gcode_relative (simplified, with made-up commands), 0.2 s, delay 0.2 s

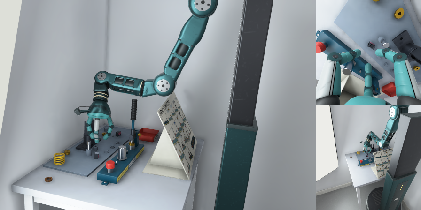R 447 106 109, 1 0 -100, 27 -96 0, 42, tips 0 -30 152, 26 15 152, -25 15 152. Base. Camera -53 1152 563, 23 -94 -25, -96 -25 8

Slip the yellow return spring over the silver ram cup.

G91 G1 X13.4 Y8.9 Z4.3 A0.6 B-1.0 C0.0 S49.5
M100 (thumb) 0.0 -5.0 0.0
M100 (index) 3.9 2.3 0.0
M100 (middle) -3.6 2.6 -0.1
